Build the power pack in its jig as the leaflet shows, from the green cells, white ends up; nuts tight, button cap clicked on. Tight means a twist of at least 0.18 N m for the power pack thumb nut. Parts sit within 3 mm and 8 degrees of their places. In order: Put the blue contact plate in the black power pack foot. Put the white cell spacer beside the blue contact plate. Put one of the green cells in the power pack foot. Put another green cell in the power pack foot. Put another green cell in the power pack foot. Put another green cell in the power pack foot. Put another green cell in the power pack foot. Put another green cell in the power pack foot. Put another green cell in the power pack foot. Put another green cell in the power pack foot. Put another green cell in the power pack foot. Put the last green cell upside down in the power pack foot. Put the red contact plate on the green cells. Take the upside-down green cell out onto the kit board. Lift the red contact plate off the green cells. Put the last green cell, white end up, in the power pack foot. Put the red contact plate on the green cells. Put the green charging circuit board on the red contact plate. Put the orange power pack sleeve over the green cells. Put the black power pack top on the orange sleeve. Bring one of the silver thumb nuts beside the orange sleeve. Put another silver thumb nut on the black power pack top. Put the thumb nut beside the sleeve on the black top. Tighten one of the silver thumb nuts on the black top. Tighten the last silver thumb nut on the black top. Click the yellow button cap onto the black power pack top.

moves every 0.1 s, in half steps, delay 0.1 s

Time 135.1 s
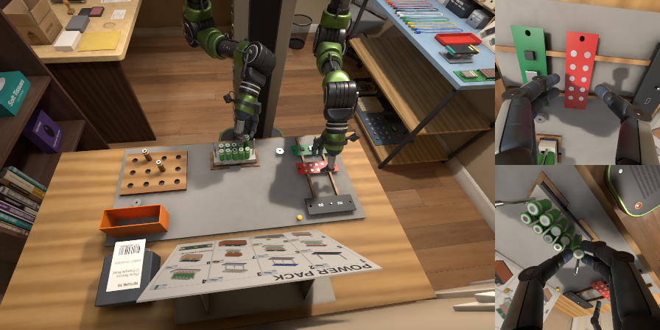C557 R501645372502598481549515586010t500485645i512512646m488512646e456607465 L566658357499600502513502401052t500535646i512466647m488466647e575608459

hold
R499500501i500496498
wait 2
R500502497t500503499i500498499m500499500
R501504493500500497500
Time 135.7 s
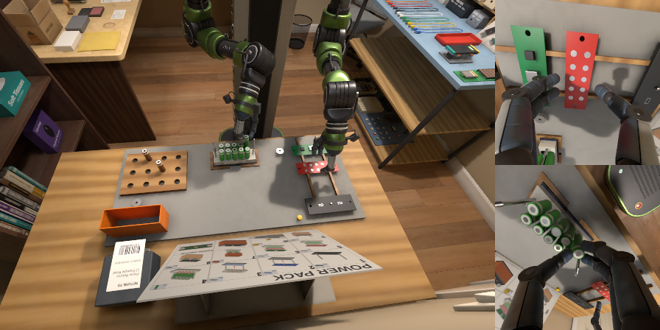C557 R501645372502598481550515586010t500485645i512512646m488512646e456607465 L566658357499600502513502401052t500535646i512466647m488466647e575608459

R501506493m500498500
R500506497
R500504503501500499500
R499502507
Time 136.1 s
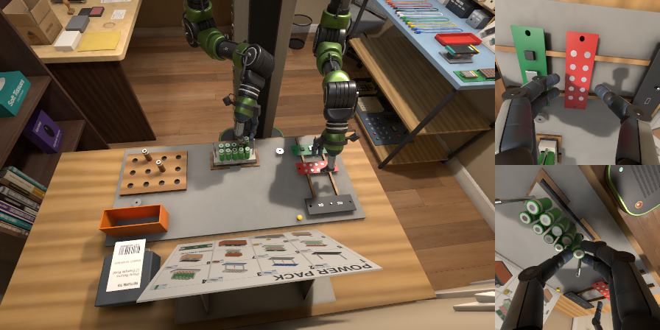C557 R501646371504598481550515586010t500485645i512513646m488512647e457607465 L566658357499600502513502401052t500535646i512466647m488466647e575608459

R499500510
hold
R500502503507500501500
R501504493513500501500
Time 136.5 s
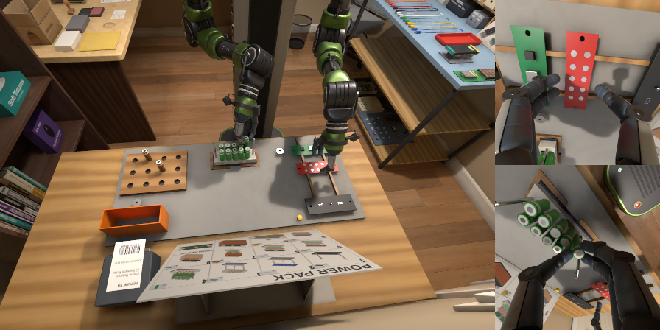C557 R501647372504598482550514586010t500485645i512513646m488512647e456607465 L566658357499600502513502401052t500535646i512466647m488466647e575608459

R503506486523500503500
R503508480525500503500
R501506484521500504500
Rm500497499
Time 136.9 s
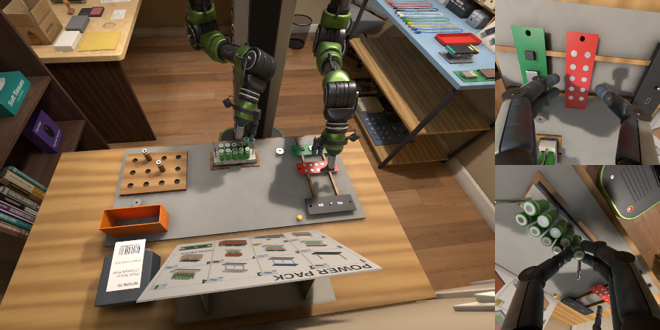C557 R502648370503600492550506587010t500486645i512512646m488512647e461608460 L566658357499600502513502401052t500535646i512466647m488466647e575608459

hold
hold
Rt500503499
Rt500504499i500497500m500496499
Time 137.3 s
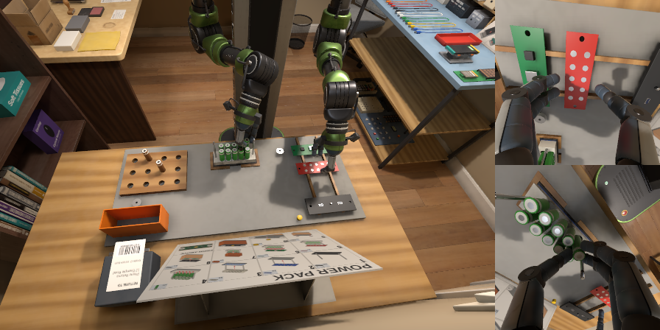C557 R502648369501600497550502587010t500485645i512512646m488512647e463608457 L566658357499600502513502401052t500535646i512466647m488466647e575608459

R501500499503500500500 L499506501
R501496496506500500500i500497499 L500520503
R501496496508500500500t500502499i500498499m500498499 L500530503
Rt500500499i500500499m500500499 L500536503
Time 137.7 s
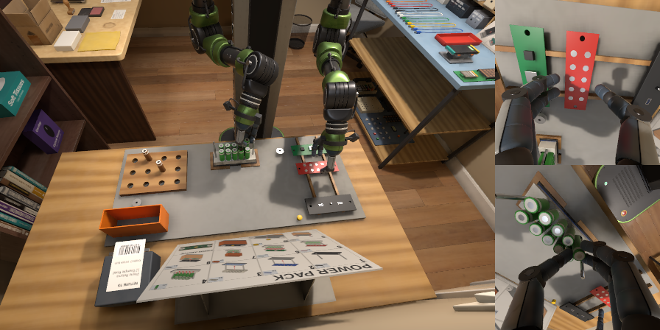C557 R502648369501600498550501587009t500486645i512512646m488512647e464608457 L566659357499600502513502401052t500535646i512466647m488466647e575608459

R500486500t500498500i500502500m500502500 L500532503
R500468503t500497500i500503500m500503500 L500526503
R487448499t500499500i500501500m500501500 L499516501
R463434494500502500500t500498500i500502500m500502500 L499510501
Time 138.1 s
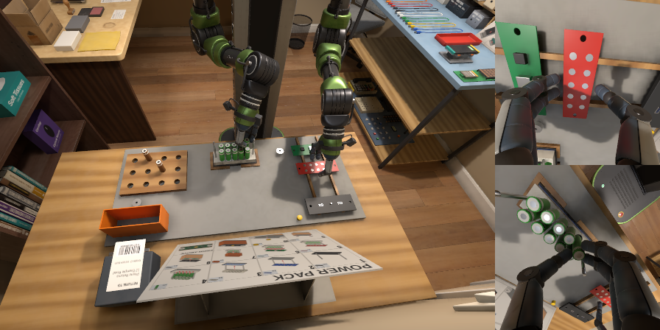C557 R502646368501600501550499587013t500484645i512514646m488514647e465608455 L566664357499600502513502401052t500535646i512466647m488466647e575608459

R431438488500504500500t500490500i500510500m500512499
R400456482499508501500t500481501i500519501m500520500
R378476478499510501500t500478501i500523501m500523500 Lt500495500i500506500m500506500
R367488478499512501500i500517500
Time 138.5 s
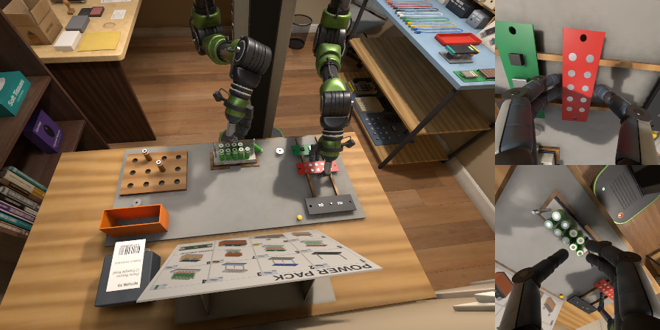C557 R495637367502600501551498586025t500478645i512519646m488520647e465608455 L566666357499600502513502401052t500535646i512466647m488466647e575608459

R364492475499512501500 Lt500495500i500506500
R363494476500510503500 Lt500498499i500502499m500502499
R363494476500510503500 Lt500494499i500504499m500504499
R363494476500510503500
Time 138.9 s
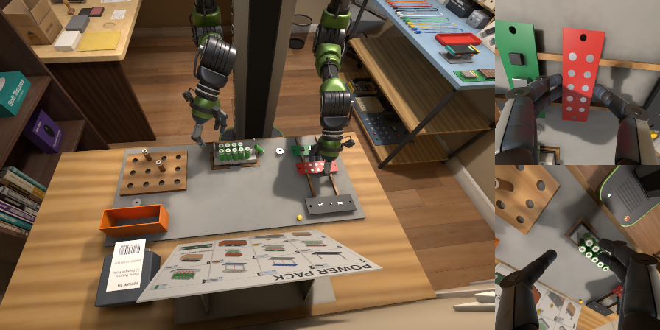C557 R471635362502600500557499582063t500459646i512539647m488539647e466608456 L565666357499600502513502401045t500532646i512470647m488470647e575608459

R363492474499512501500 Lt500494499i500504499m500505499
R363492474497512503500 Lt500494499i500505499
R363492474497512503500
R364492475500510503500
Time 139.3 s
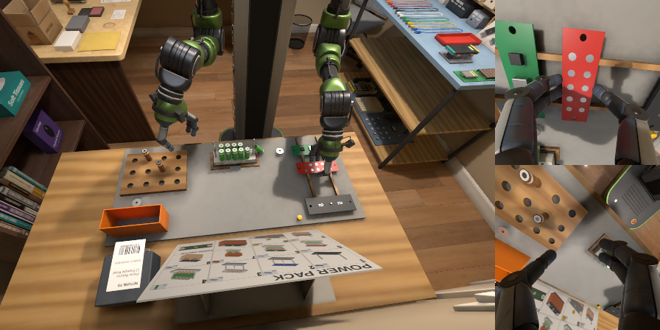C557 R449634358502600500562499579063t500459646i512540647m488539647e467608452 L565666357499600502513502401044t500531646i512470647m488470647e575608459

R364492475500510503500
R366492476500510503500
R378492478500510503500
R401494483499508501500
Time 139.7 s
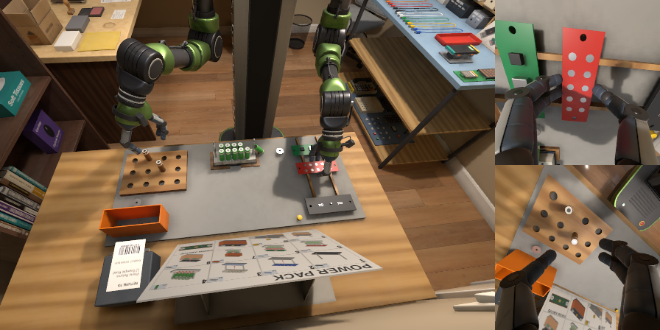C557 R429633353501600500566499576063t500459646i512540647m488539647e464608442 L565666357499600502513502401044t500531646i512470647m488470647e575608459

R433494490
R465496496
hold
hold
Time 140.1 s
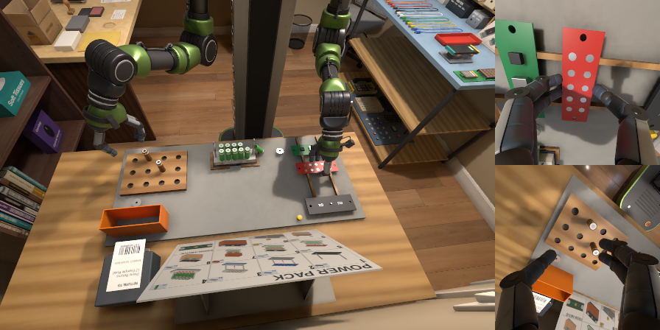C557 R413632350501600500569499573063t500459646i512540647m488539647e459607436 L565666357499600502513502401044t500531646i512470647m488470647e575608459

hold
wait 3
R503498503
hold
hold
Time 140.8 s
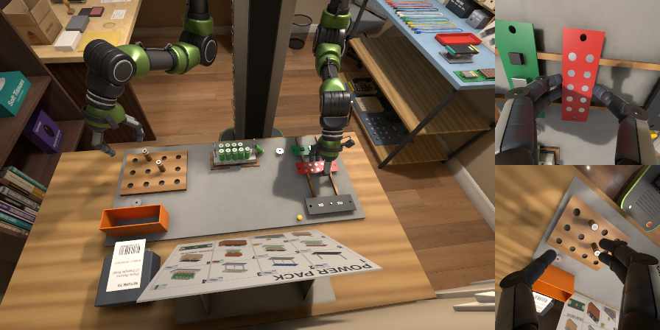C557 R412632350500600500569500573063t500459646i512540647m488539647e459607436 L565666357499600502513502401044t500531646i512470647m488470647e575608459

hold
L500478503
L500450503
L499412504
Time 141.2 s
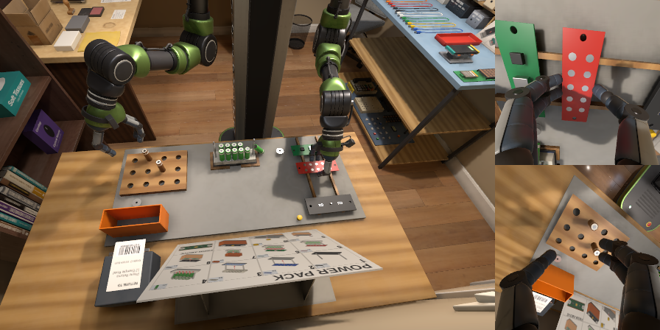C557 R413632350500600500569500573063t500459646i512540647m488539647e459607436 L565664357499600502513502401044t500531646i512470647m488470647e575608459

L492384503
L467374507
L438382509
L402412513
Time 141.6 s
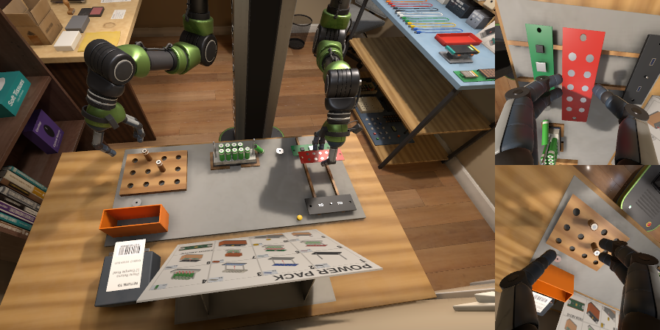C557 R413632350500600500569500573063t500459646i512540647m488539647e459607436 L564649357499600502513502401044t500531646i512470647m488470647e575608458

L377444516500500500500
L360472519
L354488519
L353494520
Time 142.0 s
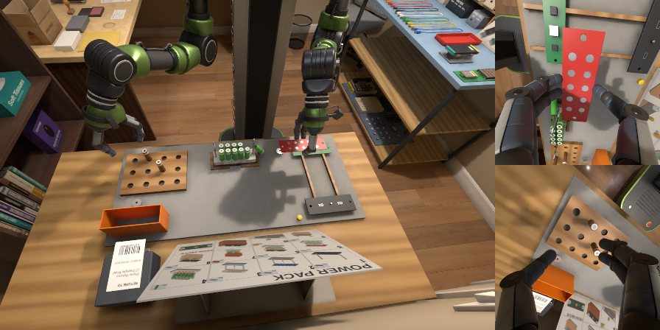C557 R413632350500600500569500573063t500459646i512540647m488539647e459607436 L546637359499600501513501401043t500531646i512470647m488470647e572608453

L353496520
L353496520
L353498520
L353498520
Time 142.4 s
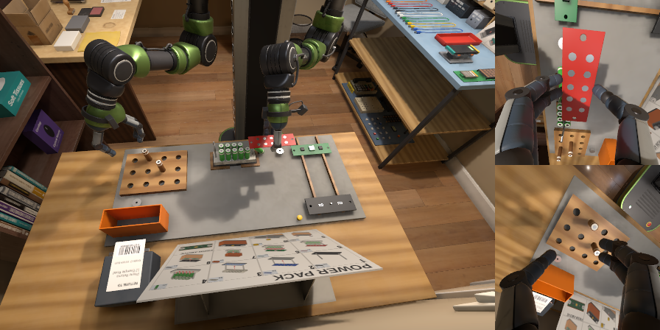C557 R413632350500600500569500573063t500459646i512540647m488539647e459607436 L518637362500600502513502401043t500531646i512470647m488470647e565606448

L359498520
L383500516
L414504513
L451506507
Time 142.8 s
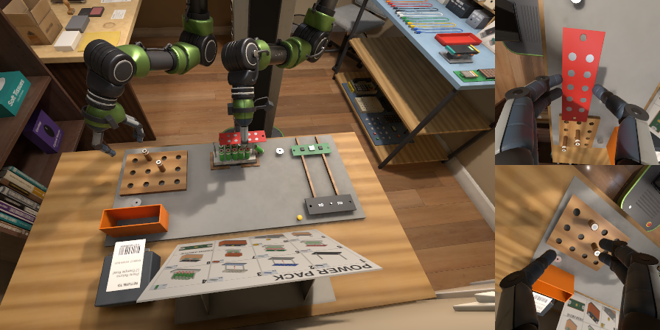C557 R412632350500600500569500573063t500459646i512540647m488539647e459607436 L498637365500600502513502401043t500531646i512470647m488470647e554603442

L477506506
L494504503
hold
hold
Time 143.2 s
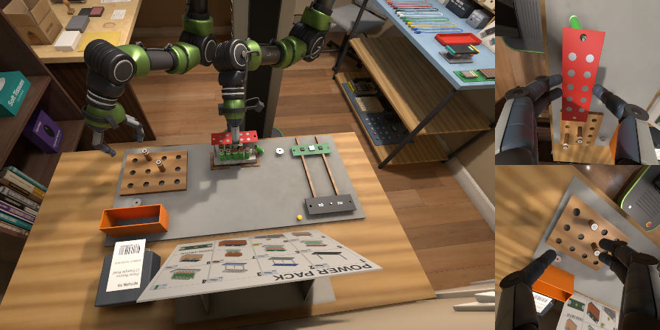C557 R413632350500600500569500573063t500459646i512540647m488539647e459607436 L492638365499600502513502401043t500531646i512470647m488470647e550601441

L501500501499500501500
hold
L503498503
L503498503
hold
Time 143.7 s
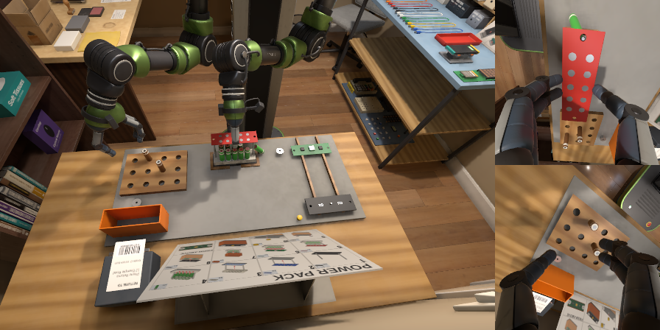C557 R413632350500600500569500573063t500459646i512540647m488539647e459607436 L491638365499600501513501401043t500531646i512470647m488470647e551601441

hold
L501504501
L499508501
L500510500
L500508500
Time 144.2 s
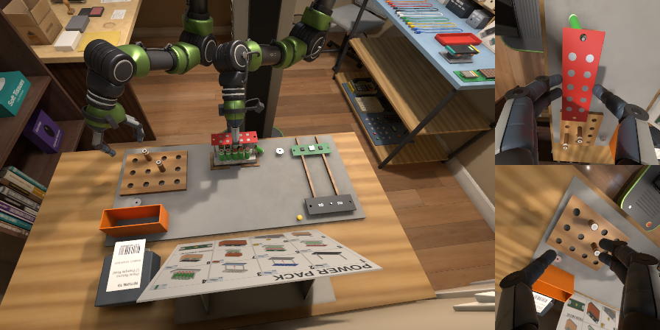C557 R413632350500600500569500573063t500459646i512540647m488539647e459607436 L492639365499600501513501401043t500531646i512470647m488470647e551601441

L501506501
hold
hold
hold
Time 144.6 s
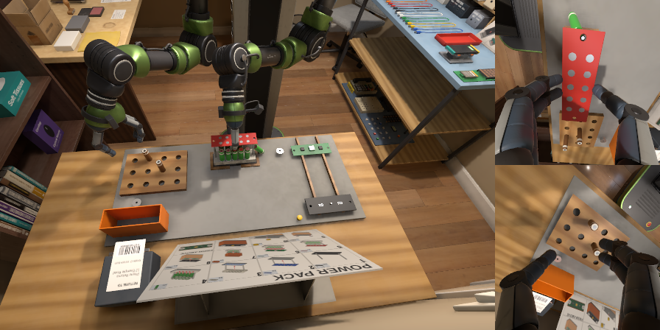C557 R413632350500600500569500573063t500459646i512540647m488539647e459607436 L491640365499600501513501401043t500531646i512470647m488470647e551601441

hold
L501500501500498500500
hold
L501502501
L500504503
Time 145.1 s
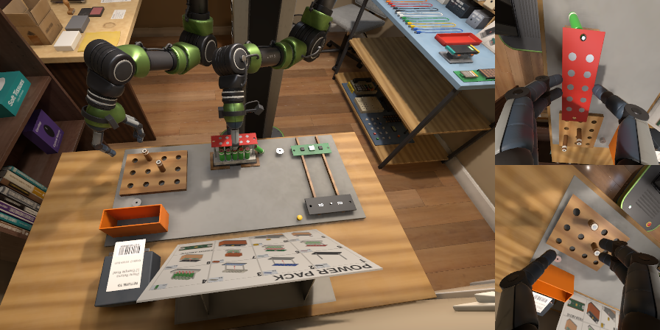C557 R413632350500600500569500573063t500459646i512540647m488539647e459607436 L491641365499600501513501401043t500531646i512470647m488470647e551601441

L500508503
L500510503
L503512503
L503512503
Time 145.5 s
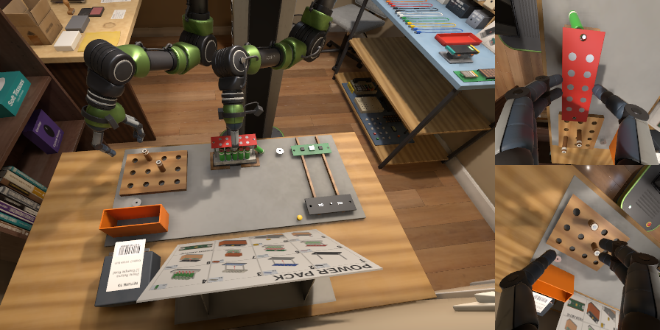C557 R413632350500600500569500573063t500459646i512540647m488539647e459607436 L491642365499600501513501401043t500531646i512470647m488470647e551601441

L503512503
L501510501
L501508501
hold
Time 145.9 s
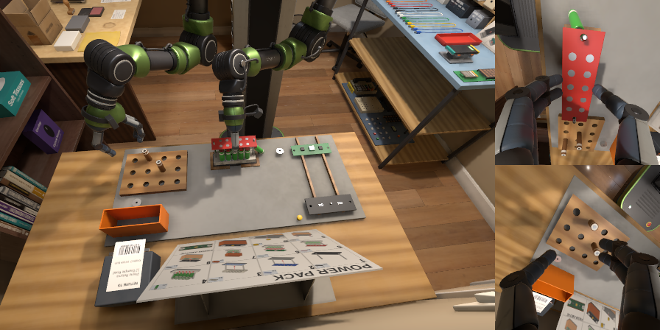C557 R413632350500600500569500573063t500459646i512540647m488539647e459607436 L491644365499600501514501401043t500531646i512470647m488470647e551602441

L501502501
hold
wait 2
L503506503
L503514503500502500500
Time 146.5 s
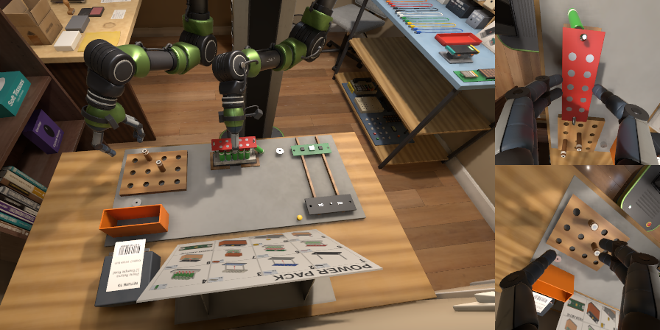C557 R413632350500600500569500573063t500459646i512540647m488539647e459607436 L491645365499600501514501401043t500531646i512470647m488470647e551602441

L503520503
L501520501
L501514501
hold
